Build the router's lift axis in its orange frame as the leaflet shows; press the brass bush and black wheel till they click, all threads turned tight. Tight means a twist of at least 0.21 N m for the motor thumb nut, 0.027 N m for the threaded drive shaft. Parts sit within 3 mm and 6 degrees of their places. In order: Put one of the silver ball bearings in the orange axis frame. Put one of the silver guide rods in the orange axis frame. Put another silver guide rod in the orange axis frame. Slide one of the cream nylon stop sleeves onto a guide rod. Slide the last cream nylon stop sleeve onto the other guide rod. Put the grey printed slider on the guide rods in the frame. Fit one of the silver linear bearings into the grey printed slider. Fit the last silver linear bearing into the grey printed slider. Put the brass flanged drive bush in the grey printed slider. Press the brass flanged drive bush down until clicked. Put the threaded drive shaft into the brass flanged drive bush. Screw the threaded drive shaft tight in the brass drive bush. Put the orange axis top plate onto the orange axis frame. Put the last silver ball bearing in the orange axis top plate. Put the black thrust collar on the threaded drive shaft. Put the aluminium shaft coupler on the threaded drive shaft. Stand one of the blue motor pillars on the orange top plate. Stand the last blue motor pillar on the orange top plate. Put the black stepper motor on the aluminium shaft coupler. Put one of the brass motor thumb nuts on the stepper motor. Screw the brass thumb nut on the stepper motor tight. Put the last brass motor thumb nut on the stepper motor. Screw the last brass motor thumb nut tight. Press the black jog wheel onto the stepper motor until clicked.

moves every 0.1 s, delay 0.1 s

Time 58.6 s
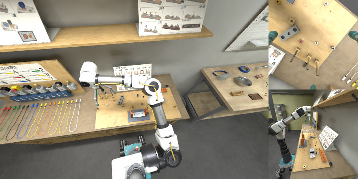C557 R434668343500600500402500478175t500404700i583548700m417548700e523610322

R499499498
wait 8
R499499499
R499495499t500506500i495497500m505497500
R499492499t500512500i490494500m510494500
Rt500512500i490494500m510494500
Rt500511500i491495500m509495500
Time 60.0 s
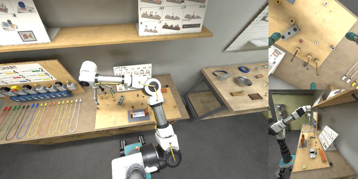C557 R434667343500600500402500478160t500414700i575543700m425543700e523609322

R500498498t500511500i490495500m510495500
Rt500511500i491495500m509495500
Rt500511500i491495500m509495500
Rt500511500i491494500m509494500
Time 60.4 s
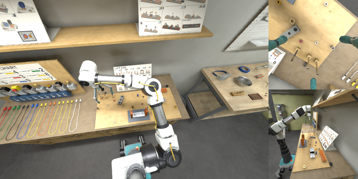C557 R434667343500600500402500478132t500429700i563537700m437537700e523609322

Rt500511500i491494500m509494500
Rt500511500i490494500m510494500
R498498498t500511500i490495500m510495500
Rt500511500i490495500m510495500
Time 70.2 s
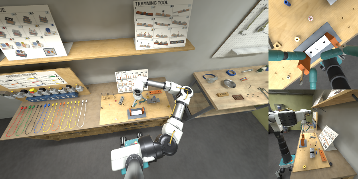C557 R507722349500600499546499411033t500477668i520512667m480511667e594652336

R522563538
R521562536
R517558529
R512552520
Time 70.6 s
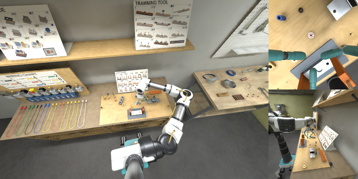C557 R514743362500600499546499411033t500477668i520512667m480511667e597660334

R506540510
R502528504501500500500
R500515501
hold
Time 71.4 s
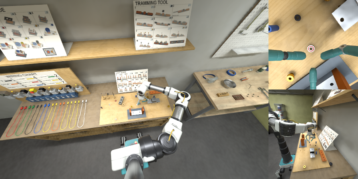C557 R517758366500600500546500411033t500477668i520512667m480511667e597668333

hold
R498507499
R496517500
R495526500e493509503
R495531501
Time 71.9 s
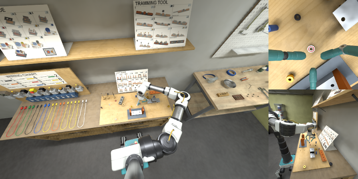C557 R516760366500600500546500411033t500477668i520512667m480511667e597669334

R496532500
R498530499
R498524499
R500518499
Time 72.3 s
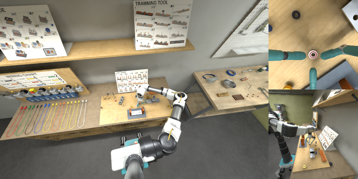C557 R515771367500600499546499411033t500477668i520512667m480511667e594673335

R499510499
hold
R499501499
hold
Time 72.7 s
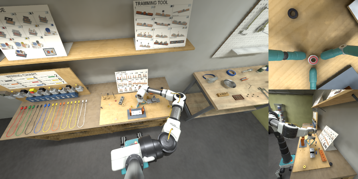C557 R515776367500600500546500411033t500477668i520512667m480511667e593675335

hold
hold
hold
hold
R499500499
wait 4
Rt500505500i496497500m505498500
Rt500511500i491494500m510495500
R500499498t500511500i490494500m510495500
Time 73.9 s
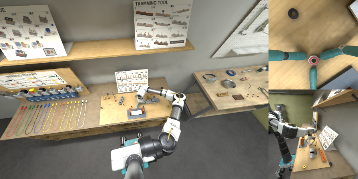C557 R515776367500600500546500411026t500481667i517510667m483510667e593675335

R500499498t500502499i497498499m503498499
Rt500502497i496498496m504497496
Rt500503497
hold
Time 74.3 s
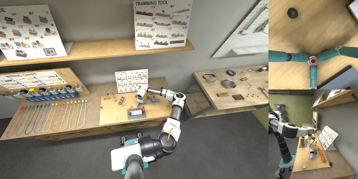C557 R515776367500600500546500411017t500485666i513508667m488507667e593675335

Rm503498498
R499492499
R499481498
R497465492499496500500
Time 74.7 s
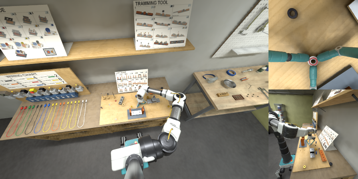C557 R515775367500600500546500411017t500485666i513508666m487507666e593675335

R494451482498489501500
R489441470497480502500
R485438459495473502500
R483437452494469501500
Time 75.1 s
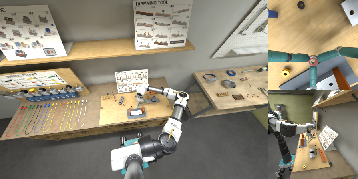C557 R513760361498600498558499419017t500485666i513508666m487507666e596670334

R482438449493467501500i497497498e497476504
R483442451493469501500
R485449456494472500500
R487459464495478500500
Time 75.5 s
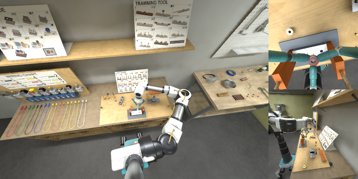C557 R508739344499600491584496445017t500485666i514507666m487507666e595662335

R490470474496483499500
R493481484497490499500
R497490491
R498496496499498500500
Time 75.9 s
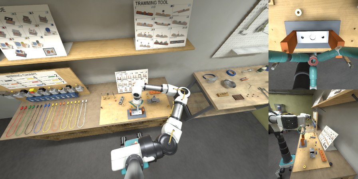C557 R505730336502599487592493462017t500485666i514507666m487507666e592657337

R499498498
hold
hold
R499512498
R499526497
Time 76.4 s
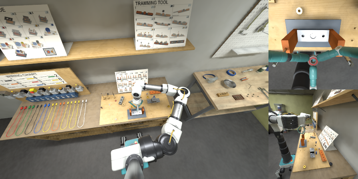C557 R505729335502599486593493463017t500485666i514507666m487507666e591657338

R499543497
R499554498
R499559498e500525498
R499557498
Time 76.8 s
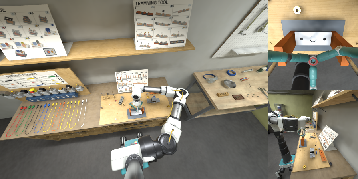C557 R505741335502599486593493463017t500485666i514507666m488507666e591663338

R499546498
R500533499
R500519499
hold
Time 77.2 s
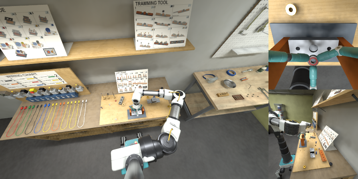C557 R505759335502599486593493463017t500485666i514507666m488507666e590671337

hold
hold
hold
R499506499
R499513500
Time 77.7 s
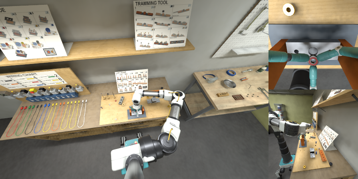C557 R505761335502599486593493463017t500485666i514507666m488507666e590672337

R499516500
R499513500
R499509500
R499506499
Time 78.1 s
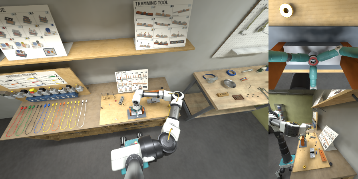C557 R505766335502599486593493463017t500485666i514507666m488507666e589674337

R499504499
R499503499
hold
hold
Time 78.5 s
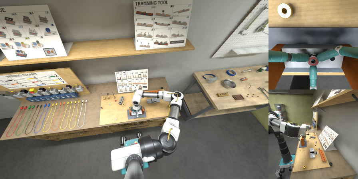C557 R505768335502599486593493463017t500485666i514507666m488507666e589675337

hold
Ri498498499m502498499
Rt500501500i499499500m501499500
Rt500499500i501500500m499500500
Rt500499500i501501500m499501500
Rt500498500i502501500m498501500
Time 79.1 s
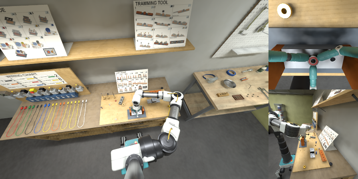C557 R505768335502599486593493463019t500484667i515508667m487508667e589675337

Rt500498500m498501500
Ri501501500m498501500
Rt500499500i501501500m498501500
Rt500499500
hold
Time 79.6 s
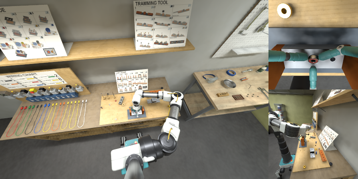C557 R505768335502599486593493463025t500481667i517509667m483509667e589675337

hold
R499493499
R498488501
R494489510506500501500
R491494519511500501500
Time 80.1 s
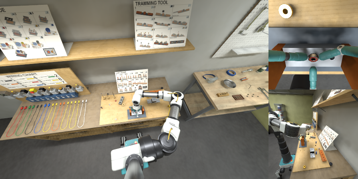C557 R505766336502599486593493463026t500481667i517509667m483509667e589674337

R491499517510500501500t500499501
R494502510
R498504503
R499505500
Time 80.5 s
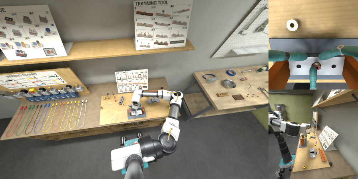C557 R502766342501600496593498462026t500480668i517509667m483509667e588673338

R500504499
R499503499
R499503499m499501501
hold
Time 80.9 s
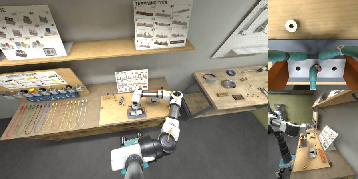C557 R502767342501600496593498462026t500480668i517509667m484509666e588674338

R500502499
Rm498501503
R500499499
R500496499m498501504
R499493499m498502504
R500492497500500500500m498502503
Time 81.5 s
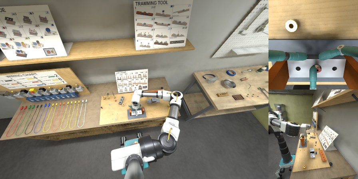C557 R502767342501600496593498462026t500480668i517509667m484509667e588674338

R504493487495500499500e506496498
R508494478490500499500m500500499e508498496
R508496479490500499500
hold
